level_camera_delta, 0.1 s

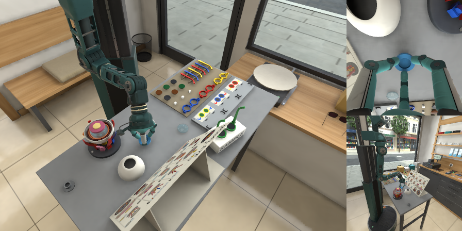R -117 714 495, 0 100 0, -19 0 98, 34, tips 0 -22 152, 23 13 153, -24 14 152. Base. Camera 759, 1 75 66, 100 -1 0

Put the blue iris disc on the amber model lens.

R500490500500500500485t500506497i492495497m508495497 B500500500
